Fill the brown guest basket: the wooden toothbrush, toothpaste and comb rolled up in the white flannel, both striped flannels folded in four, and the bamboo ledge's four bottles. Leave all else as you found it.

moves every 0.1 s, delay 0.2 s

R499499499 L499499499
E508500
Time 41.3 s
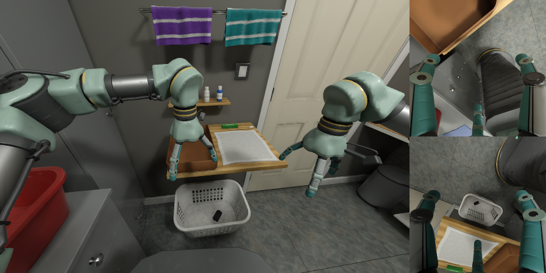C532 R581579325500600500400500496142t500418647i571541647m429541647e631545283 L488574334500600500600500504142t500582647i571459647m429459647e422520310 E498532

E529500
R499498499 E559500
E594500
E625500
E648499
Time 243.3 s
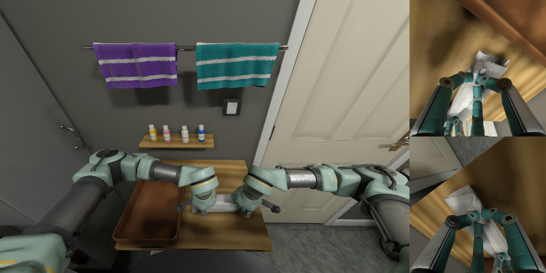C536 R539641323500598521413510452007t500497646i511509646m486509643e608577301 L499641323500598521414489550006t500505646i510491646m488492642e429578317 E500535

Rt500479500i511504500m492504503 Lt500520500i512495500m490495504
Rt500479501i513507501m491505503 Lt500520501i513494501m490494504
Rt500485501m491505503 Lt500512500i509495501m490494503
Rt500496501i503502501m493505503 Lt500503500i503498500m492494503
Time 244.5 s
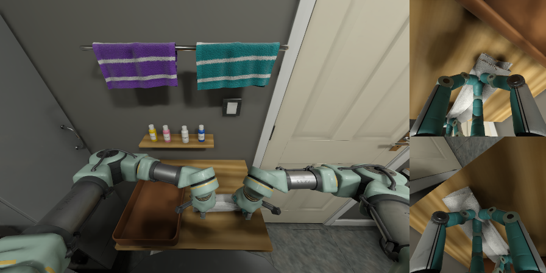C536 R539641321500598521413510452007t500486642i510504641m490504641e608578301 L499641322500598521414489550003t500514641i506496639m494497639e429578317 E500535

R499500488496500500500t500496502i502503502m499502502 L499500489497500500500t500504501i506496502m492495502
R499500487t500497502i502502502m499502502 L499501487497500500500t500501500i501499500
R499501486497500500500m499501501 L499501486496500500500
R499500485496500500500i502501501m498501501 L499500485496500500500
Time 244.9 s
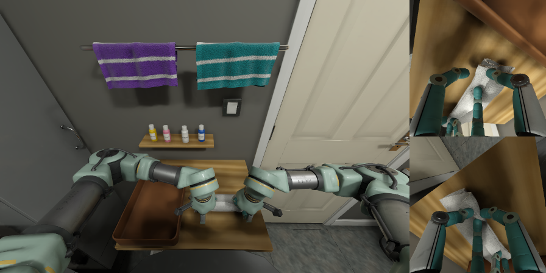C536 R539641318500599517413508452014t500482645i512507644m488506644e609577301 L498641319500598518414491550037t500526646i523487647m476487647e429578317 E500535

R499499484495500500500m499501501 L499499485495500500500m500499500
R499496485494500500500i501501501m499501501 L499496485494500500500m501500500
R499492487494500500500t500499501i501501501m499501501 L499493487494500500500m502501500
R499487490494500500500t500493501i508505501m491506501 L500487490494500500500
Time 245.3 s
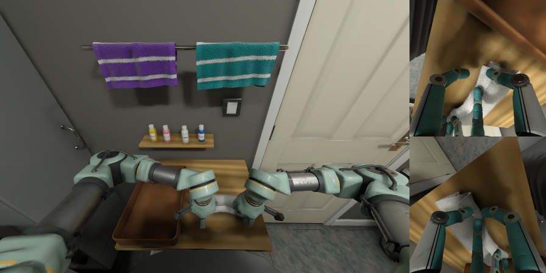C536 R539642315500599514413507451017t500481645i514508645m487507645e609578301 L498642315500599514414493551038t500526646i522487646m475486647e429579317 E500535

R499481494493500500500 L499481494493500500500
R499476498493500500500 L499476499493500500500
R499472503493500500500 L499472503493500500500
R499472507495500500500 L500472506495500500500
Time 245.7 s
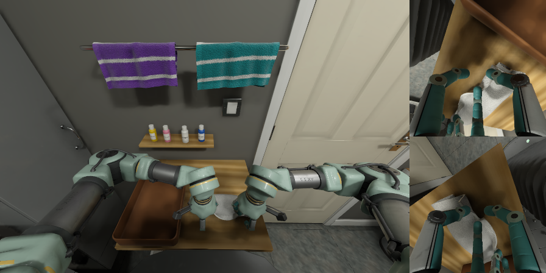C536 R539638311500600506413503451032t500475647i521512646m480512646e609576301 L498638311500600506414497551037t500526646i522487646m477487647e429579317 E500535

R499475508 L500475508
R499481507 L500481507
R499488504499500500500 L499489504499500500500
L499494501
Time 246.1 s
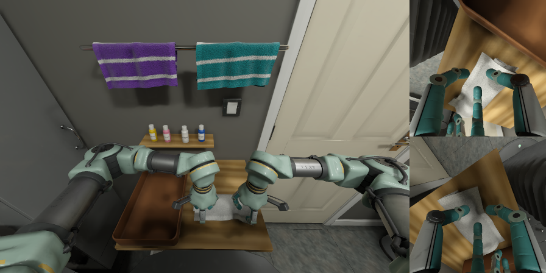C536 R539630313500600501413500451036t500474647i522513646m478513647e609571302 L498630313500600501414499551036t500526646i522487646m477487647e429574318 E500535

hold
hold
hold
R505496500501500500500 L500498500500502500500t500509500i508496500m493496500
R510491500 L500497501500504500500t500517500i515491500m485492500
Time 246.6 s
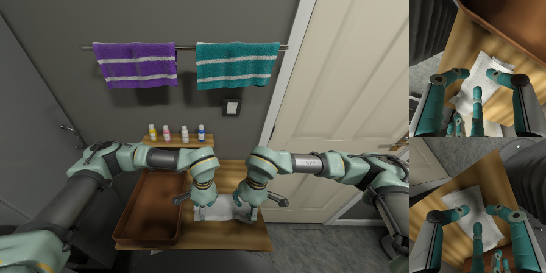C536 R539628314500600500413500451036t500474647i522513646m478513647e608570303 L498629314500600500414500551036t500526646i522487646m477487647e429572318 E500535

R518484501502500500500 L502496502500508500500t500524500i521488500m479488500
R524478501503500500500 L503495503500511500500t500526500i524486500m476487500
R528474501 L504495503500513500500t500526500i524486500m476486500
R529473502503500499500 L504494503500514500500t500520500i519489500m481489499
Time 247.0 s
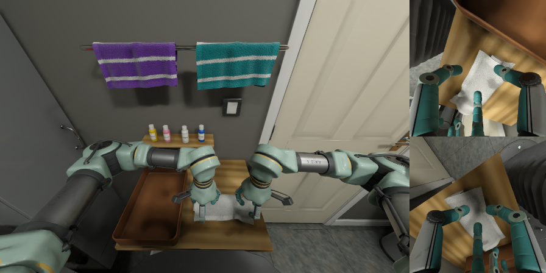C536 R543626314499600501413500451036t500474647i522513646m478513647e611568301 L499628315500600500417500555074t500546647i539478647m461478647e429571318 E500535

R528472502503500499500 L504495504501514500500
R525471503503500499500 L505496504501514500500
R522470503504500500500 L505497504500515500500
R519469503 L505497504500515500500
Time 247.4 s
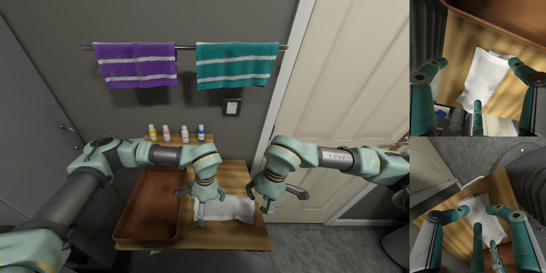C536 R551618315500600505413502451036t500474647i522513646m478513647e618563295 L500627316500600500425500567123t500570647i560465647m440465647e430569319 E500535

R516468504503500500500 L506497504500515500500
R512468504503500500500 L506498504500514500500
R509467505503500500500 L507499504500514500500
R507467505503500499500 L507499504500514500500
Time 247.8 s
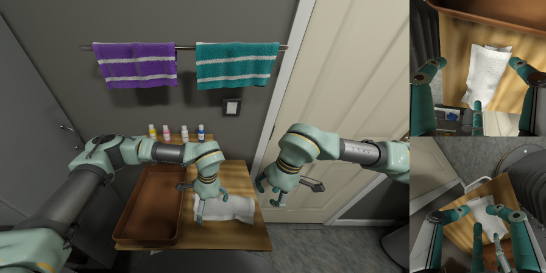C536 R557609317499600508413503451036t500474647i522513646m478513647e623557290 L502626318500600500437499578125t500571647i561465647m439465646e432566319 E500535

R506466505503500499500 L508500505500514499500
R505466505503500499500 L509500505500514499500
R504465505503500500500 L509501504500514500500
R504464506503500500500 L510502504500514500500
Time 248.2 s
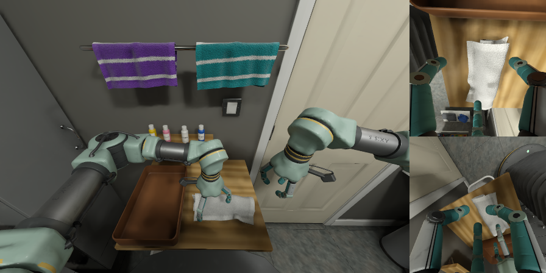C536 R560601319500599511413505451036t500474647i522513646m478513647e625551288 L504626319500600500448500585125t500571647i561465647m439465646e434565320 E500535

R504463506 L511502504501515500500
R504463507503500500500 L511503505501515500500
R503463506 L511503504500515500500
R502462507503500500500 L512504504500514500500
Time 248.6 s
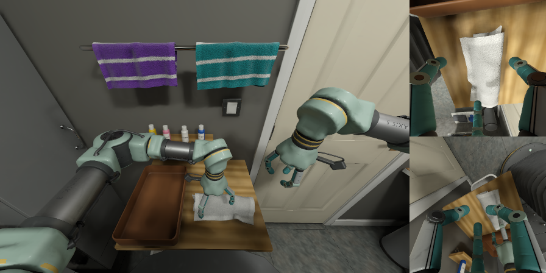C536 R562589321500599514413507452036t500474647i522513646m478513647e625546287 L508627321500600500463500593125t500571647i561465647m439465646e438564320 E500535

R502461507 L513505504500514500500
R502461508503500499500 L513505505500514500500
R502460508503500499500 L514506505500514500500
R501460508503500500500 L514506505500514499500
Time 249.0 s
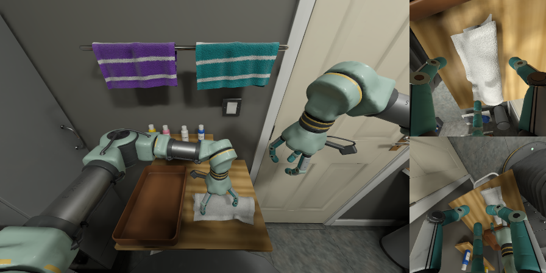C536 R563578324500599517413508452036t500474647i522513646m478513647e624539286 L512629323499600500477500597125t500571647i561465647m439465646e442563321 E500535

R500462508503500500500 L514506504500514499500
R500464507 L513506504501513499500
R500470505502500500500 L511505503501510500500
R499476504 L508504502501508500500
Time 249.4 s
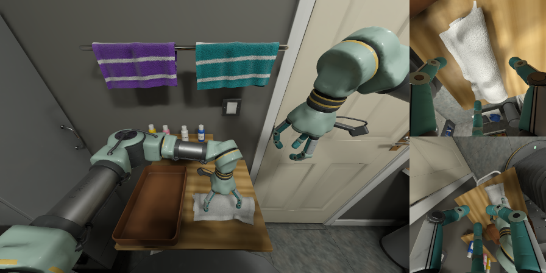C536 R563568326500598519413509452036t500474647i522513646m478513647e622532285 L516631324500600500490500600125t500571647i561465647m439465646e446564321 E500535

R499484502 L505502501
hold
hold
hold
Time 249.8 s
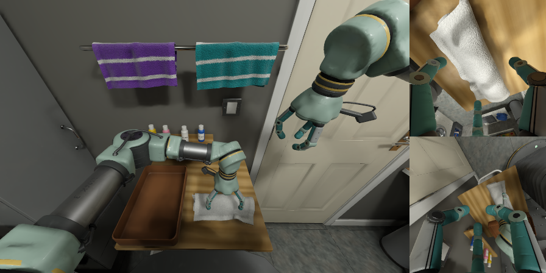C536 R564559328500598521413510452036t500474647i522513646m478513647e620528285 L519633325500600501501499600125t500571647i561465647m439465646e450564321 E500535

hold
L499505499t500495500i497502500m504502500
L499511499t500494500m505503500
L499517499i497502500
L499519499t500499500i497502500m504502501
L499520498t500488501i482510501m518510501
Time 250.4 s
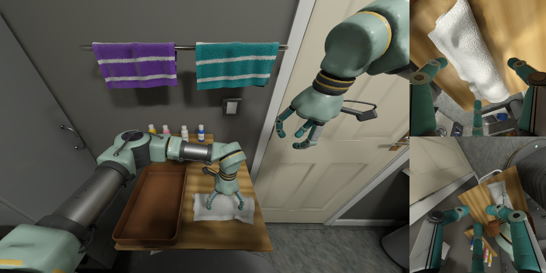C536 R564559328500598521413510452036t500474647i522513646m478513647e620527285 L519634326500600501501499600119t500567647i559466647m442466646e450565320 E500535

L499520498t500500501i496502501m505503501
L499521498t500487500i483510500m516510500
L498519499t500506499i508495499m490494499
L498514499m490494499
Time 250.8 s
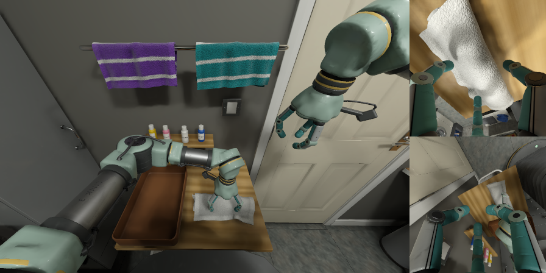C536 R564559328500598521413510452036t500474647i522513646m478513647e620527285 L519640325500600501501499600096t500559648i548472648m453473648e450569320 E500535

Lm487492499
Li506497499m492496499
Li502499499m495497499
Lm499499500
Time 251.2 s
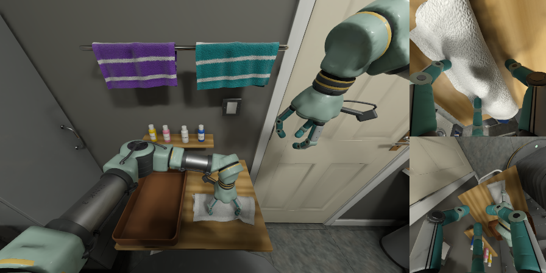C536 R564559328500598521413510452036t500474647i522513646m478513647e620527285 L519645325500600501501499600108t500563647i553469648m447469647e451573320 E500535

Lm501501500
Lt500493500i497502500m504502500
Lt500495500i496503500m504503500
Li495503500m504503500
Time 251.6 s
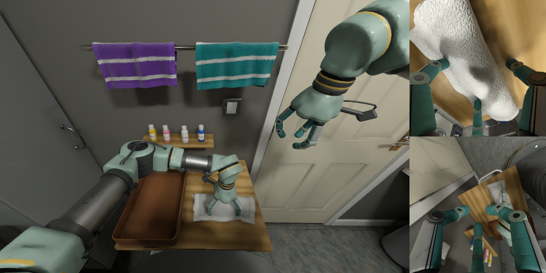C536 R564559328500598521413510452036t500474647i522513646m478513647e620527285 L519646325500600501501499600115t500565647i556467646m442466647e450573320 E500535

Li495503500m504503500
Li495503500m505502500
Lt500499500i495503500m505502500
Lt500497500i495503500m505502500
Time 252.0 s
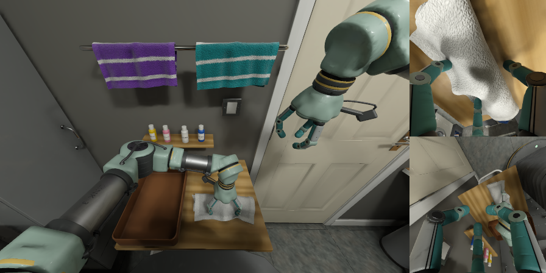C536 R564559328500598521413510452036t500474647i522513646m478513647e620527285 L519646325500600501501499600104t500560647i551470646m447470647e450573320 E500535

Lt500496500i495503500m504503500
Lt500496500i495503500m504503500
Lt500497500i495503500m504503500
Lt500497500i496503500m505503500
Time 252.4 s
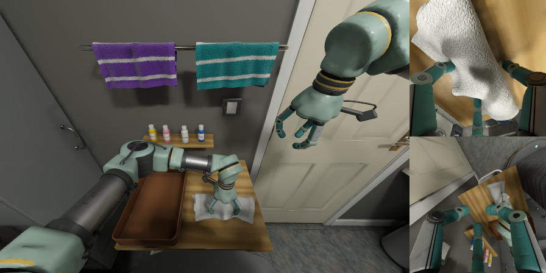C536 R564559328500598521413510452036t500474647i522513646m478513647e620527285 L519646325500600501501499600095t500557647i546473646m452472646e450573320 E500535

Lt500497500i496503500
Lt500497500i496503500m504503500
Lt500496500i496502500m504503500
Lt500495500i496502500m504502500
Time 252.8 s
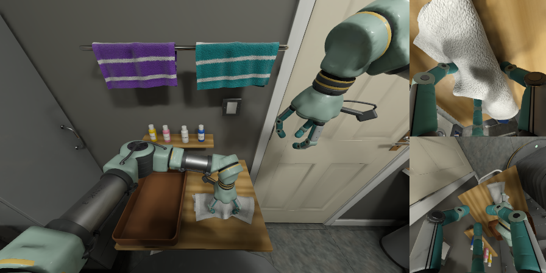C536 R564559328500598521413510452036t500474647i522513646m478513647e620527285 L519646325500600501501499600085t500554647i542476646m456475646e450573320 E500535

Lt500495500i496502500m505502500
Lt500495500i496503500m504502500
Lt500495500i496503500m504503500
Lt500495500i496503500m504503500
